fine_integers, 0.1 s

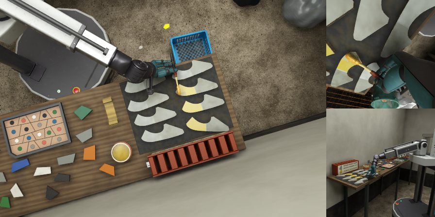R 722 90 849, 74 58 -33, -38 -4 -92, 6, tips 14 36 122, 21 57 122, 4 56 123, -13 55 120, -27 53 107. Base. Camera 810 -178 2144, -4 8 -100, 90 44 0
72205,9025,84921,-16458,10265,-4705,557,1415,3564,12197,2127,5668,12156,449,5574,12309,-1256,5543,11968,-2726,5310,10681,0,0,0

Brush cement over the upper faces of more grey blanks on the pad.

71780,11797,84948,-16476,10285,-4696,0,1565,5338,11495,2090,5135,11946,470,5035,12077,-1272,5185,11863,-2797,5357,10693,3,2,-1
